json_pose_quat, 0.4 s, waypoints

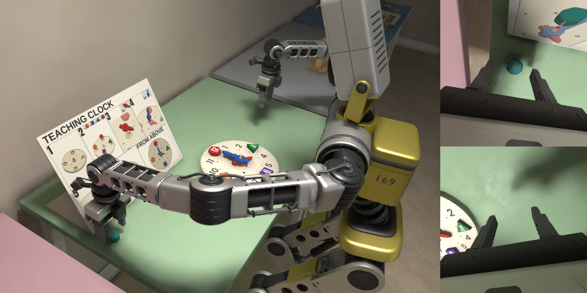R 350 -360 122, 0 0 -100, -17 -99 0, 62. L 566 363 41, 0 0 -100, -20 -98 0, 62. Base. Camera 117 924 845, 24 -77 -60, -93 -35 8
{"right": {"position": [0.350, -0.360, 0.122], "rotation": [0.000, -0.996, 0.086, 0.000], "gripper": 0.062}, "left": {"position": [0.566, 0.363, 0.041], "rotation": [0.002, 0.995, -0.101, -0.001], "gripper": 0.062}, "base": [0.000, 0.000, 0.000]}

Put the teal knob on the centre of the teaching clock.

{"right": {"rotation": [-0.001, -0.996, 0.084, 0.002]}, "left": {"position": [0.565, 0.362, 0.033], "rotation": [0.002, 0.999, -0.051, -0.001]}, "base": [-0.001, 0.000, 0.000]}
